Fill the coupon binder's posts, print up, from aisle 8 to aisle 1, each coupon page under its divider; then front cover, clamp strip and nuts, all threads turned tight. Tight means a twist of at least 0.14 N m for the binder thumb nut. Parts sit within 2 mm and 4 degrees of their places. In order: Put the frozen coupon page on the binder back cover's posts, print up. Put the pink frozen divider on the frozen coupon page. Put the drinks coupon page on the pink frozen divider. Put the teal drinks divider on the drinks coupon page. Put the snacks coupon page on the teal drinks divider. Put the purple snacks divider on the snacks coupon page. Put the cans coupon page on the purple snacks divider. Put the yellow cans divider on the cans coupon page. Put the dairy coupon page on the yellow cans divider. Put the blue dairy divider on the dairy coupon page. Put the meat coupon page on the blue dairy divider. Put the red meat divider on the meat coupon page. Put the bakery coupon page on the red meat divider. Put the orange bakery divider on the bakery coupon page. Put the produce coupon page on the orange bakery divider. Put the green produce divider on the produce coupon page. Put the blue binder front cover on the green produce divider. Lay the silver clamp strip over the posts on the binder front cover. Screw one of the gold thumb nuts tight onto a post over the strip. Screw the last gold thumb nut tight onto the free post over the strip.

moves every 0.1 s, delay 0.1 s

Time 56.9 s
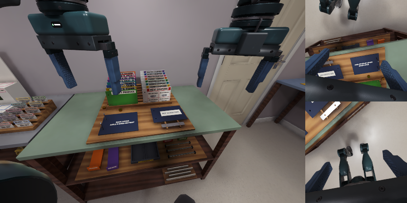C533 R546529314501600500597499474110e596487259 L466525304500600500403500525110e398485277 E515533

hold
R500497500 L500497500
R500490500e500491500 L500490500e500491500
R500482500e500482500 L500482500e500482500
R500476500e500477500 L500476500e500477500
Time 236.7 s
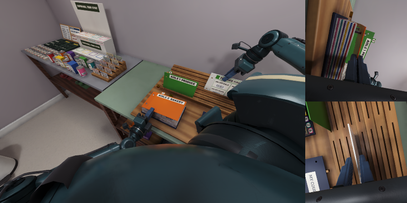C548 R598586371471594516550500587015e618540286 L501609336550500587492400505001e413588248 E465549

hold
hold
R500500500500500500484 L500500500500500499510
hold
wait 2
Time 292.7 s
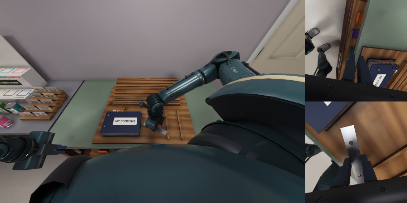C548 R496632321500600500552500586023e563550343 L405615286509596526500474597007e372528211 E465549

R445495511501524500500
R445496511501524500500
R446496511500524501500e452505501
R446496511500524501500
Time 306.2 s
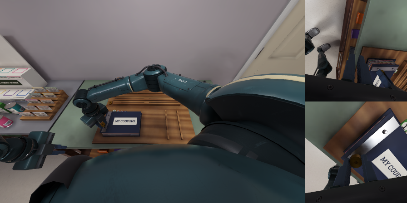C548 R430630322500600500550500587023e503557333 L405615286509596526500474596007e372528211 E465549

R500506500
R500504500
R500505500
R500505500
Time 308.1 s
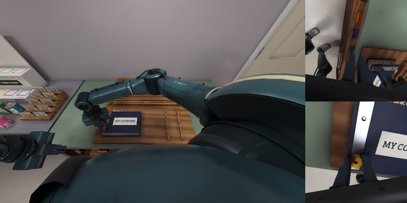C548 R430633322500600500597500523023e503560332 L405615286509596526500474596007e372528211 E465549

R500500501500549500500
R500500501501549500500e502504499
R501500501501550500500
R501500501501550500500
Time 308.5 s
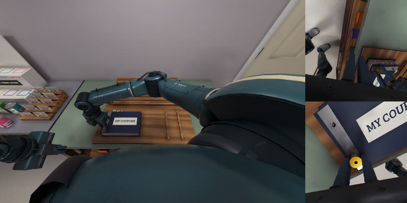C548 R430633322500600500588500453023e504563331 L405615286509596526500474596007e372528211 E465549

R501501501501550500500e502506498
R501501500501546500500
R501500500500529500500
R501500500500511500500
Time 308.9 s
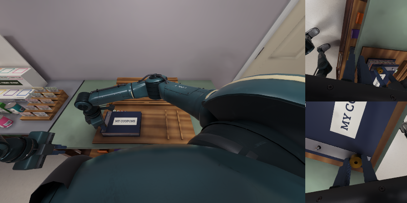C548 R430633322500600500545500411023e504565330 L405615286509596526500474596007e372528211 E465549

hold
hold
R502501500500477500510e500494503
R502500500500454500500
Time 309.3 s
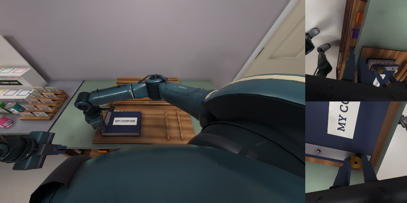C548 R430633322500600500554500416024e504565330 L405615286509596526500474596007e372528211 E465549

R501500500500443499500
R499500500500442500500
R500500499500443500500e498491503
R501500500499444500500
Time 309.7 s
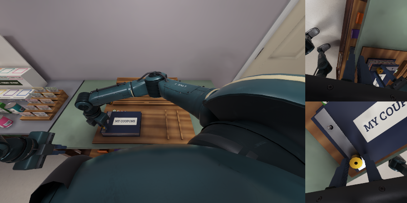C548 R430633322500600501598500482033e504562331 L405615286509596526500474596007e372528211 E465549

R500499500499444499500
R500500500500443499500
R499500500500443500500e498493501
R500500500499443500500
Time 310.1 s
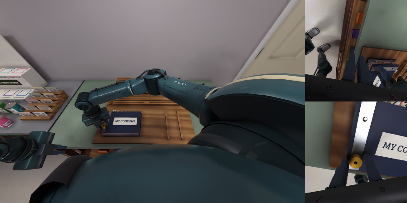C548 R430633322500600500580500560033e503559332 L405615286509596526500474596007e372528211 E465549

R500500500499444500500
R500500500500443500500
R500499500500444500500e497494501
R500500500500444500500
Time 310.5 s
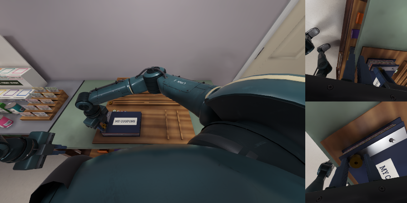C548 R430633322500600500510500600033e502558332 L405615286509596526500474597007e372528211 E465549

R500500500500443500500
R500500500500443499500e498495500
R500500500500444499500
R500500500499444500500
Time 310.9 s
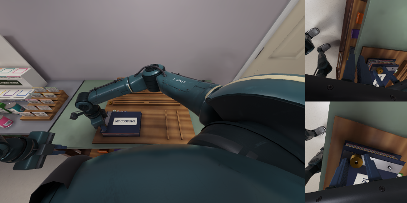C548 R430633322501600500426500568033e502556332 L405615286509596526500474596007e372528211 E465549

R500500500499443500500e499495501
R500499500500443500500
R500499499500443500500
R500500500500443500500e498497500
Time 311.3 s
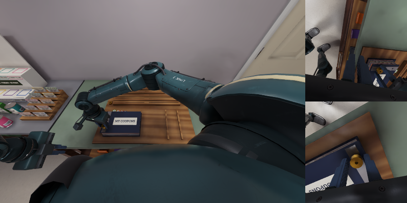C548 R430633322500600500400500502033e501554333 L405615286509596526500474596007e372528211 E465549

R500500501500444500500
R500500500500444500500
R500500500499443500500e497497500
R500500500499443499500
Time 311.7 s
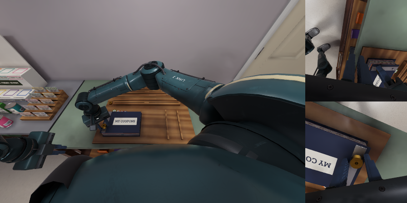C548 R430633322500600500431500428033e501553333 L405615286509596526500474596007e372528211 E465549

R500500500500444500500
R500500500500447500500
R500500500500466500500
hold
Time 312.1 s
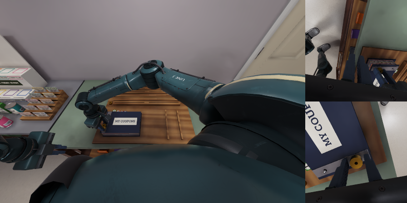C548 R430633322500600501494501400033e501553333 L405615286509596526500474596007e372528211 E465549

R500500500500498500500
R500500500
Re498497500
hold
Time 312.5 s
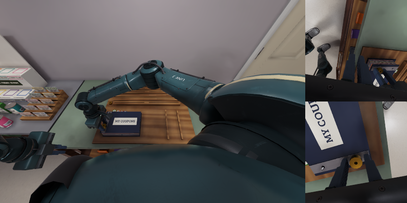C548 R430633322500600501495501400033e501552333 L405615286509596526500474597007e372528211 E465549

hold
R500500500500501500486
R500500500500506500500
R500500500500525500500
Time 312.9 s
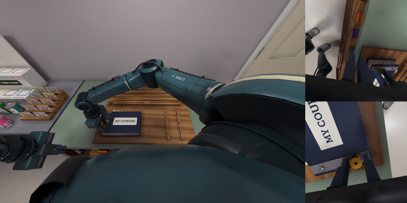C548 R430633322500600501492501400025e500552333 L405615286509596526500474596007e372528211 E465549

R500500500500544500500
R501500500500554500500e500502500
R501500500500557500494
R501500500501557500500
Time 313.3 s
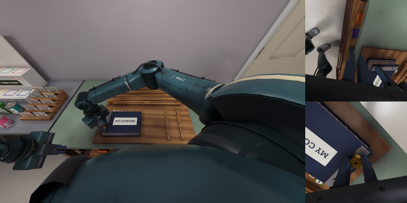C548 R430633322500600500428500431024e501553333 L405615286509596526500474596007e372528211 E465549

R500500500501557500500e501500500
R500500500500556500500
R501500500500556500500
R501500500501556500500
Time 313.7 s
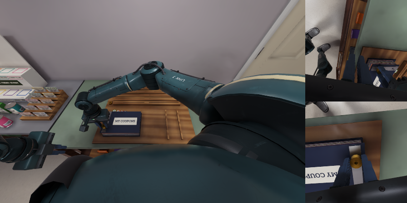C548 R430633322500600500401500516024e501554333 L405615286509596526500474597007e372528211 E465549

R501500500501557500500e501502500
R501500500500557500500
R501500500500557500500
R501500500500557500500e501503500
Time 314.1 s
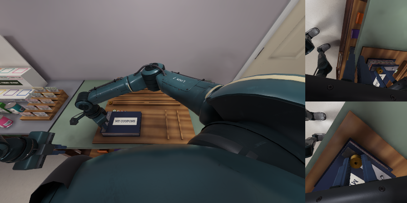C548 R430633322500600500436500577023e502556332 L405615286509596526500474596007e372528211 E465549

R501500500500557500500
R501500500500557500500
R501500500500556500500
R501500500501556500500e500503499
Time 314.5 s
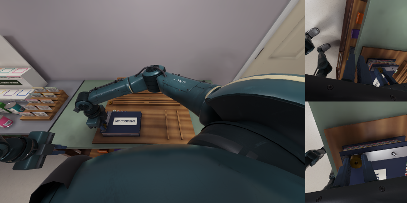C548 R430633322500600500514500599023e503558332 L405615286509596526500474597007e372528211 E465549

R501500500501556500500
R501500499500557500500
R501500499500557500500e501503500
R501500499500557500500
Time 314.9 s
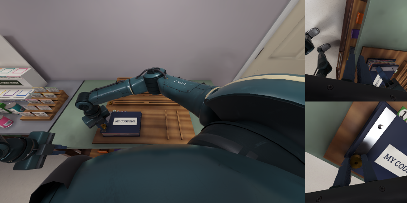C548 R430633322500600500588500548023e503559332 L405615286509596526500474597007e372528211 E465549

R501500499500556500500
R501500499500556500500
R500500499500557500500e501505498
R500501499500557500500
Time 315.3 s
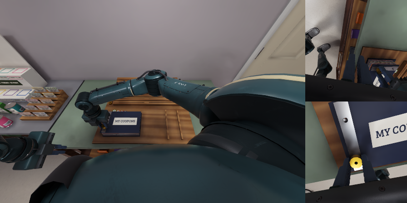C548 R430633322500600500595500469023e504562331 L405615286509596526500474596007e372528211 E465549

R500501499501556500500
R500501499501557500500
R500501499500553500500e501504499
R500500500500534500500
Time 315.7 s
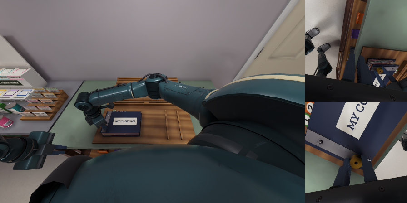C548 R430633322501600500552500415024e504564330 L405615286509596526500474597007e372528211 E465549

hold
hold
hold
R500500500500477500510
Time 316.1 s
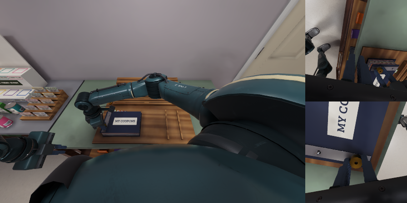C548 R430633322501600500545500411023e504564330 L405615286509596526500474596007e372528211 E465549

R500500500500454500500
R500500500500444500500
R500500500499444500500e499494502
R500500500499443500500
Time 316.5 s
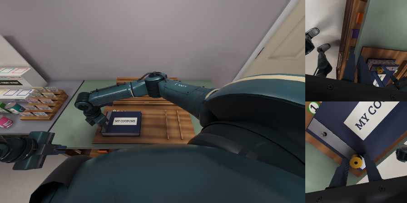C548 R430633322500600500596500470033e504563331 L405615286509596526500474596007e372528211 E465549

R500500500500444500500e498492502
R500500500500444500500
R500500500500443499500
R500500500499443499500e498494501
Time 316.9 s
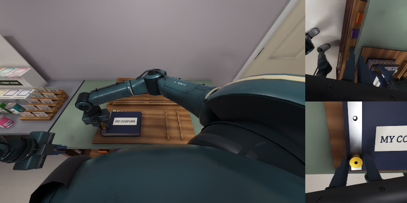C548 R430633322500600501591500540033e503560332 L405615286509596526500474596007e372528211 E465549

R500499500499443500500
R500499500500443500500
R500500500500443500500e498494501
R500500500500443500500
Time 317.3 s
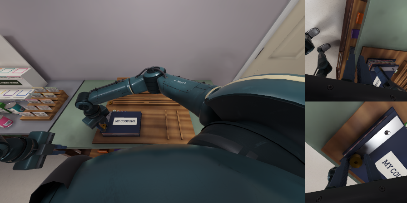C548 R430633322500600500522500598033e502558332 L405615286509596526500474596007e372528211 E465549

R500500500500444500500
R501500500500444499500
R500500500500443499500e497494500
R500500500499443500500
